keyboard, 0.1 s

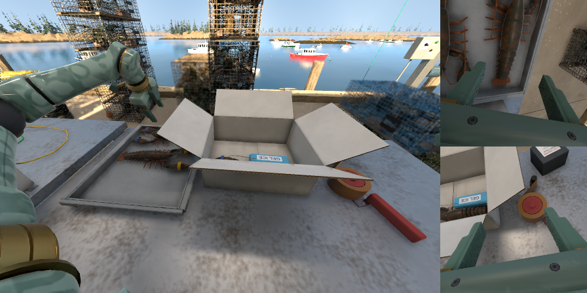R 385 125 175, 6 65 76, 100 -1 -8, 78. L -257 253 560, 6 91 41, 13 -41 90, 71. Base. Head 31 38. Camera 1205, 0 61 79, 100 0 0

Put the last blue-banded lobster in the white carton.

L> a14 f22 w5 k1 q1
